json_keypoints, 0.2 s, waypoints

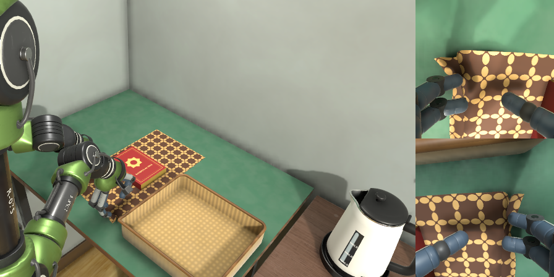R 387 -66 17, 9 0 -100, -100 -2 -9, 40, tips 0 -26 129, 12 36 144, -12 26 131. L 392 72 17, 9 1 -100, 100 1 9, 39, tips 0 27 130, 12 -34 144, -12 -25 131. Base. Camera -72 -659 806, 67 45 -59, 62 -78 10
{"right": {"points": [375.6, -65.6, 136.3, 416.7, -65.7, 19.6, 357.1, -66.7, 14.0], "thumb": [0.0, -26.4, 129.5], "index": [11.5, 35.5, 143.6], "middle": [-11.5, 25.6, 130.6]}, "left": {"points": [380.5, 70.5, 136.3, 421.3, 71.7, 19.6, 362.2, 71.4, 14.0], "thumb": [0.0, 26.8, 129.6], "index": [11.5, -34.3, 143.7], "middle": [-11.5, -25.2, 130.6]}, "base": [0.0, 0.0, 0.000]}

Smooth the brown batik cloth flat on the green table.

{"right": {"points": [368.1, -66.6, 125.2, 409.4, -66.3, 8.7, 350.6, -67.0, 2.8], "thumb": [0.0, -21.4, 129.4], "index": [11.5, 46.7, 146.2], "middle": [-11.5, 20.6, 130.6]}, "left": {"points": [372.9, 71.4, 125.2, 413.9, 72.3, 8.7, 355.5, 71.6, 2.9], "thumb": [0.0, 21.8, 129.6], "index": [11.5, -44.8, 146.3], "middle": [-11.5, -20.2, 130.6]}}
